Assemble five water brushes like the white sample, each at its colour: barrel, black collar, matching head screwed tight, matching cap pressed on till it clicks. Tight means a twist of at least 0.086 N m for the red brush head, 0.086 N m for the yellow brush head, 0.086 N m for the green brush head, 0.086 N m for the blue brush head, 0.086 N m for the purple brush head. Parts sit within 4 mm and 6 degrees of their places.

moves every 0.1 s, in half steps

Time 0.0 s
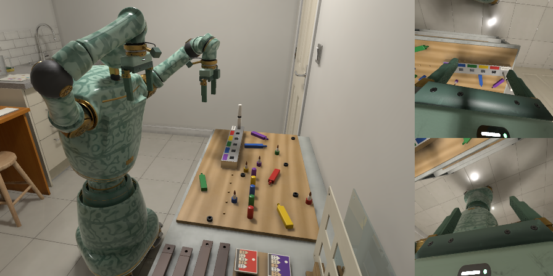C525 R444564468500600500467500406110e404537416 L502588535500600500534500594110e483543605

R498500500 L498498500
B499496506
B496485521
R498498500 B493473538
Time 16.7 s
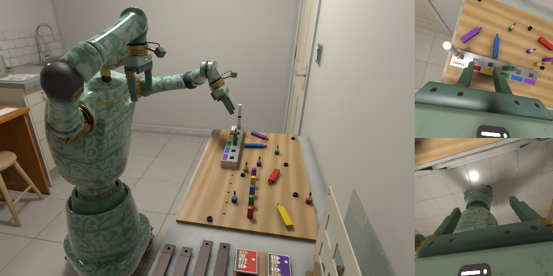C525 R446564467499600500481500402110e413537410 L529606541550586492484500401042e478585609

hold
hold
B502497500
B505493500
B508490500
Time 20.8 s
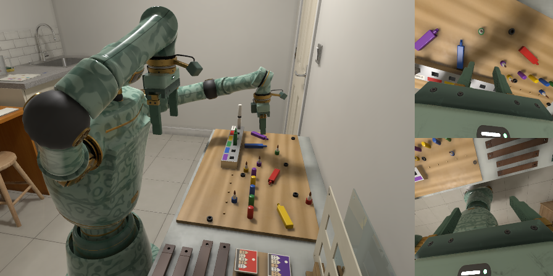C525 R474564405500600500480500402110e441537348 L557615504508600499490499401042e504582555

L494554572504496536500
L496556568504496534500
L497554558504496530500
L496546542501496522500
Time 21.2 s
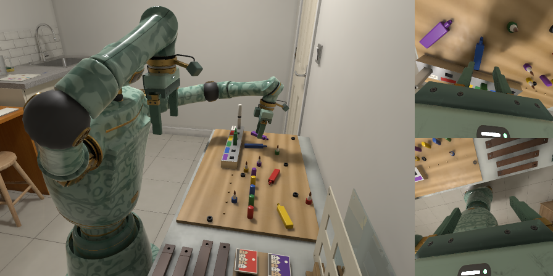C525 R474564405500600500480500402110e441537348 L556628521479598501494500400042e504585554

L497534524501498512500
L499516510
hold
hold
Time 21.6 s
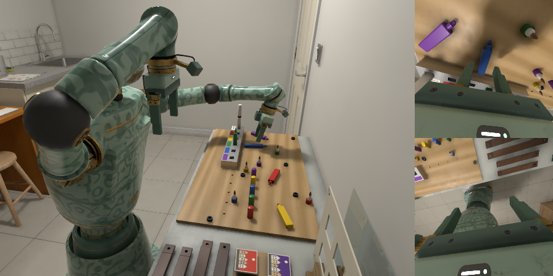C525 R474564405500600500480500402110e441537348 L556633524473596501495500400042e505587554

hold
hold
L500510500
L500520500500498500500
L498522500
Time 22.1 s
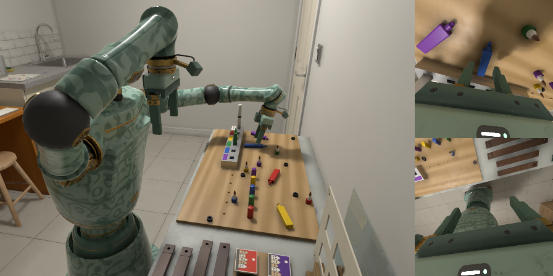C525 R474564405499600500480500402110e441537348 L556635524474596501495500400042e505589554

L498520500
L498522500
L500522500
L500520500
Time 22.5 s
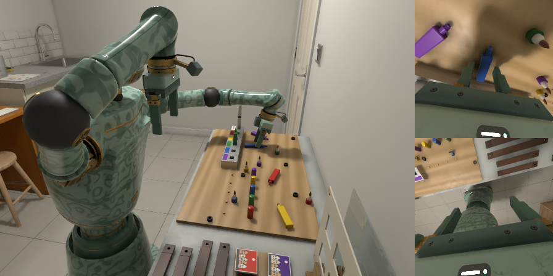C525 R474564405499600500480500402110e441537348 L556640524474596501495500400042e504592554

L500514500
L498506500
hold
hold
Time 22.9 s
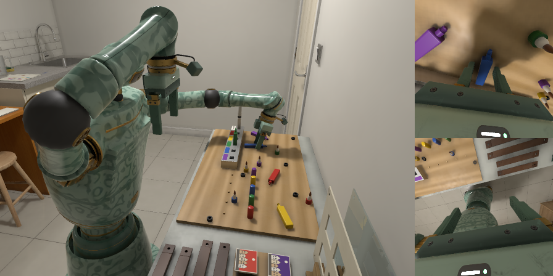C525 R474564405499600500480500402110e441537348 L556642524474596501495500400042e504593554

L500498500500500500476
hold
hold
hold
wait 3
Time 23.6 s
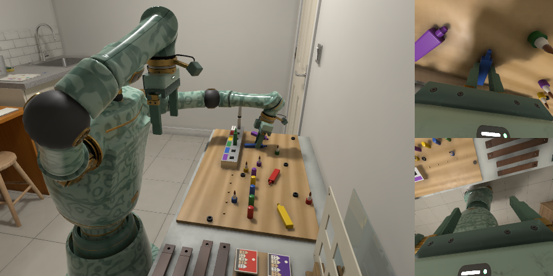C525 R474564405499600500480500402110e441537348 L556642524473596501495500400021e504593553

L498468498502500494500
L498434496501502486500
L500414496499502476500
L500412492498504468500
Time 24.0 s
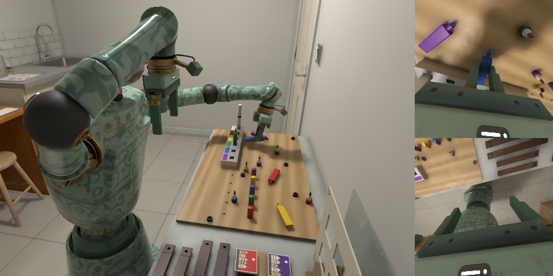C525 R474564405499600500480500402110e441537348 L556631523484599501494500400021e502588558

L502414492498504464500
L502416492498504464500
L502418492496504462500
L501422490496504462500
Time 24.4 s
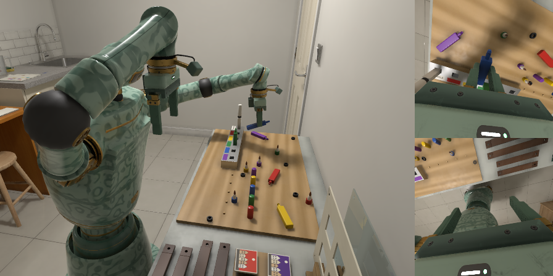C525 R474564405499600500480500402110e441537348 L557613521512599499491500400021e497583565

L501426490496504464500
L502430492496504464500
L500440492496504466500
L500456492496502470500
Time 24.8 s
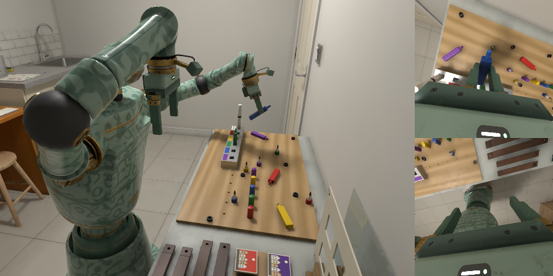C525 R474564405499600500480500402110e441537348 L557598520538592496488500401021e493581570

L500482494499502478500
L500504496499502486500
L500508498
hold
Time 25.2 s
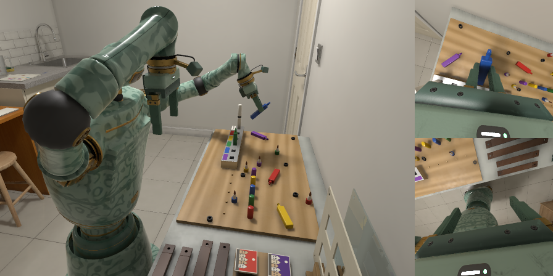C525 R474564405499600500480500402110e441537348 L557596519549587494487501401021e492583572

L498500500
hold
hold
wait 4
B497498500
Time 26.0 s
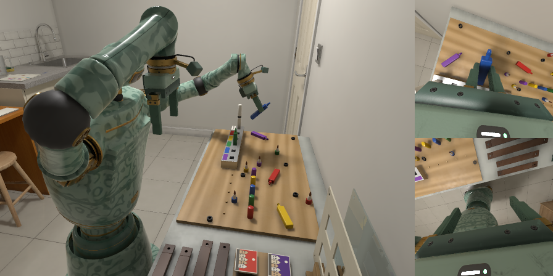C525 R474564405499600500480500402110e441537348 L557596519549587494487501401021e491583572

B488492500
L496498498500500498500 B476484500
B466477500
B460474501
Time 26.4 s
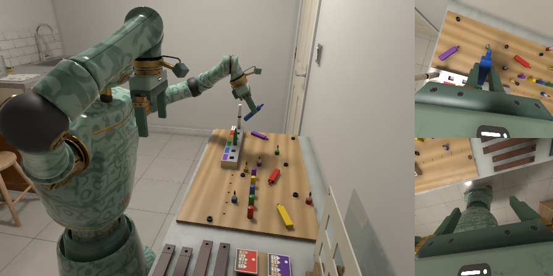C525 R467564402499600500480500402110e431537344 L550597515549587494487500401021e481583568

B459473501
B463476500
B472482500
B485490500
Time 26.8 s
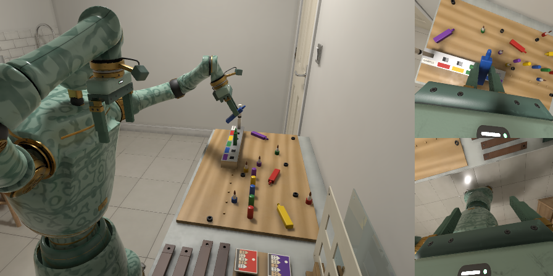C525 R446564394500600500480500402110e413537338 L529596508550587494487501401021e463583562

hold
hold
hold
hold
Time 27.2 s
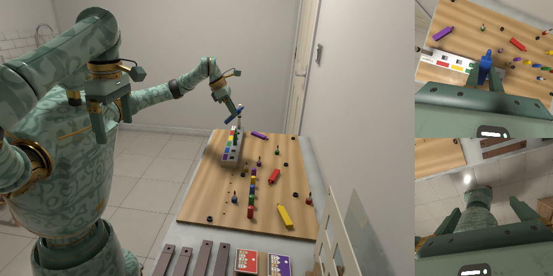C525 R446564394499600500480500402110e413537337 L529597508549587494487500401021e462583561

hold
hold
hold
hold
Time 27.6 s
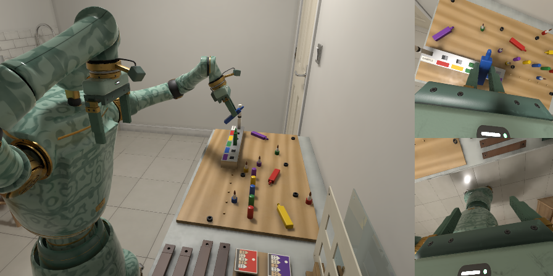C525 R446564394499600500480500402110e412537337 L528597507549587494487500401021e462583561

hold
L500488498497500490500
L500482494497502480500
L500496492496502472500
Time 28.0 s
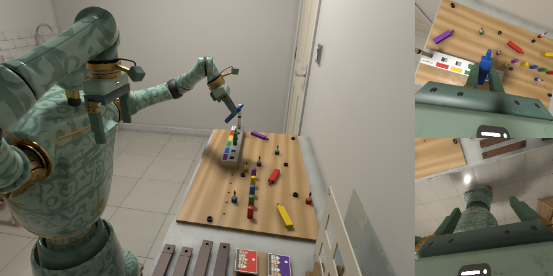C525 R446564394499600500480500402110e412537337 L528595507555583493487500401021e461584562

L501516490496504466500
L501530490494504464500
L499534490494504464500
L499538490494504464500
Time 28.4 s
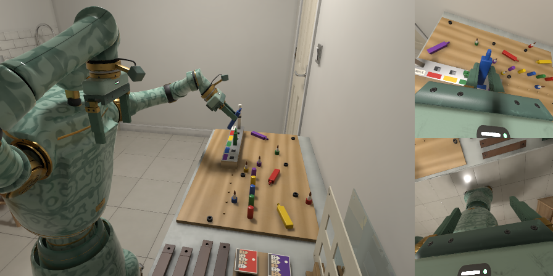C525 R446564394499600500480500402110e412537337 L529599505572568489485500401021e454591569

L499540490494504464500
L499544490494504464500
L497544490494502464500
L497544490496502466500
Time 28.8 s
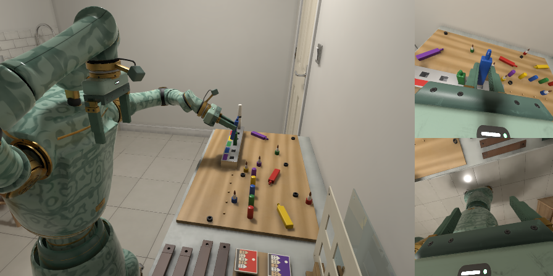C525 R446564394499600500480500402110e412537337 L529609502587546484482500402021e445597574

L497542490496504470500
L498534494497504476500
L496526496497502484500
L498512498
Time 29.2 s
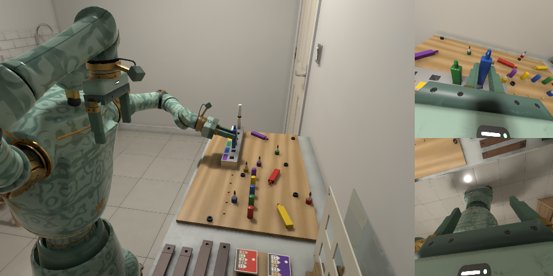C525 R446564394499600500480500402110e412537337 L528618501594527480479500402021e441601575

L500504498500500496500
hold
L500498500500500500500
hold
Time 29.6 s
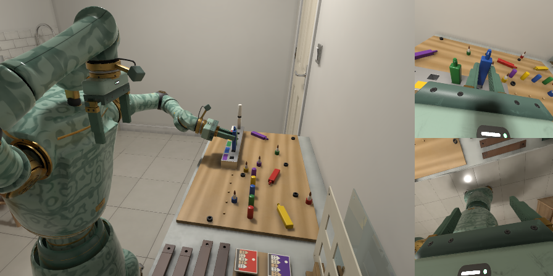C525 R446564394500600500480500402110e412537337 L528619500595526480479500402021e442601575

hold
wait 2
L496502502500502500500
L496508502
L496516500
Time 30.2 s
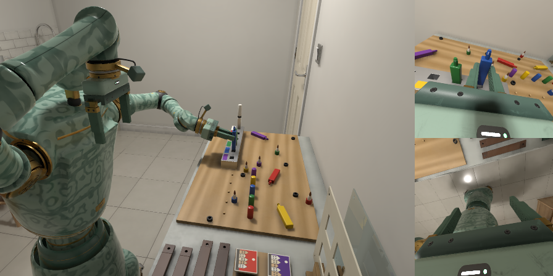C525 R446564394499600500480500402110e412537337 L528619500594526479479500402021e441601575

L498522500
L500524500
L500526500
L498524500
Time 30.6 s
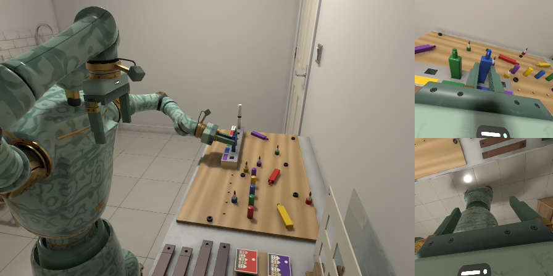C525 R446564394499600500480500402110e412537337 L527625500594526479478500402021e441603575

L498520500
hold
L500502500
hold
hold
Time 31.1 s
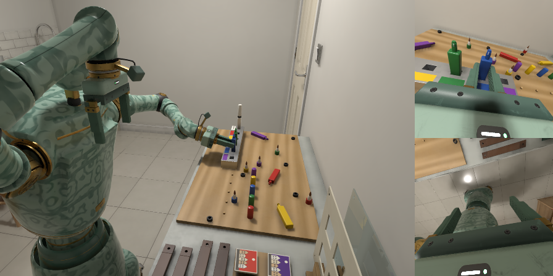C525 R445564394500600500480500402110e412537337 L527628500594526479479500402021e441604575

L500500502500500500521
hold
hold
L498498500
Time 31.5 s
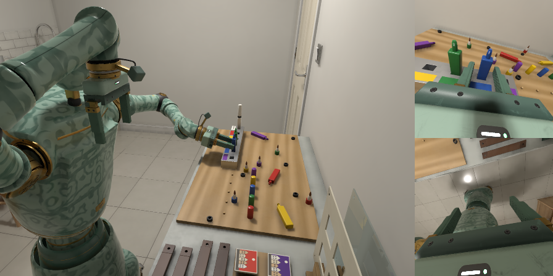C525 R446564394499600500480500402110e412537337 L527628501594526479479500402042e441604575

L498480500
L498450500
L500422500500498502500
L500406504500494504500
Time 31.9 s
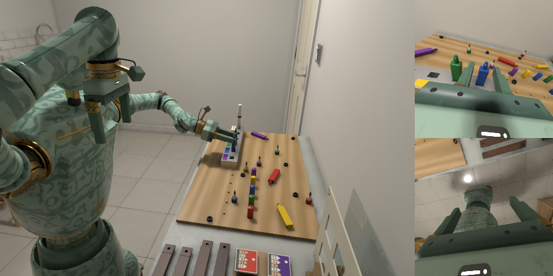C525 R445564394499600500480500402110e412537337 L527618501594526480479500402042e441601575

L503412512500488508500
L505438520501478516500
L507464524501472520500
L508484526501470522500
